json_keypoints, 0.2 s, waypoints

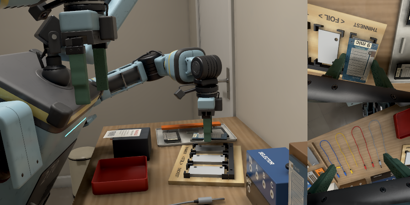R 319 -292 302, 0 0 -100, 0 100 0, 110. L 529 181 67, -1 0 -100, 13 99 0, 58. Base. Camera 470 -818 385, -10 97 -20, 99 9 -7
{"right": {"points": [318.8, -291.8, 421.8, 318.9, -356.7, 301.8, 318.9, -226.7, 301.8]}, "left": {"points": [529.8, 180.2, 186.7, 533.9, 219.6, 66.8, 524.1, 141.9, 66.6]}, "base": [0.0, 0.0, 0.000]}

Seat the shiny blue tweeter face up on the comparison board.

{"right": {"points": [318.6, -291.5, 421.8, 318.7, -356.4, 301.8, 318.6, -226.4, 301.8]}, "left": {"points": [529.5, 180.4, 175.7, 533.7, 217.6, 55.8, 524.1, 143.9, 55.6]}}
